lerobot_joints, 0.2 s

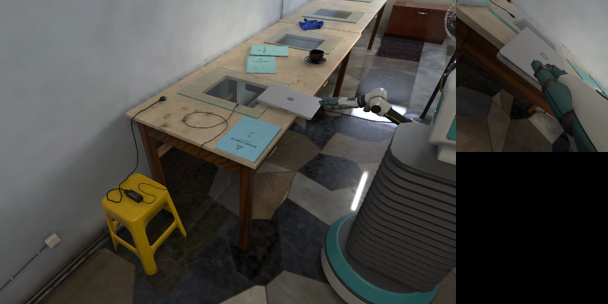R joints -6 13 130 6 -60 9, 452 -264 781, 34 0 -94, 94 1 34, 29, tips 55 104 75, 27 144 97, 5 153 102, -18 145 97, -40 123 86. Torso joints 250. Base. Camera 267 1073 1579, 42 -64 -65, -85 -53 -2
{"j1.pos": -6.0, "j2.pos": 13.3, "j3.pos": 129.9, "j4.pos": 5.8, "j5.pos": -59.5, "j6.pos": 9.0, "grip.pos": 31, "thumb_x.pos": 55.0, "thumb_y.pos": 104.2, "thumb_z.pos": 74.5, "index_x.pos": 26.6, "index_y.pos": 143.5, "index_z.pos": 97.0, "middle_x.pos": 4.7, "middle_y.pos": 153.5, "middle_z.pos": 101.9, "ring_x.pos": -17.9, "ring_y.pos": 145.1, "ring_z.pos": 97.5, "little_x.pos": -40.0, "little_y.pos": 122.8, "little_z.pos": 85.5, "t1.pos": 249.6, "forward.pos": 0.0, "left.pos": 0.0, "turn_left.pos": 0.0}

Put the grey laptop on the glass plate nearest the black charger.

{"j1.pos": -6.4, "j2.pos": 12.8, "j3.pos": 132.7, "j4.pos": 6.4, "j5.pos": -70.3, "j6.pos": 9.2, "grip.pos": 31, "thumb_x.pos": 55.6, "thumb_y.pos": 104.2, "thumb_z.pos": 74.5, "index_x.pos": 26.5, "index_y.pos": 143.6, "index_z.pos": 96.9, "middle_x.pos": 4.8, "middle_y.pos": 153.5, "middle_z.pos": 101.9, "ring_x.pos": -17.7, "ring_y.pos": 144.3, "ring_z.pos": 98.2, "little_x.pos": -40.0, "little_y.pos": 122.8, "little_z.pos": 85.6, "t1.pos": 249.6, "forward.pos": 0.0, "left.pos": 0.0, "turn_left.pos": 0.0}
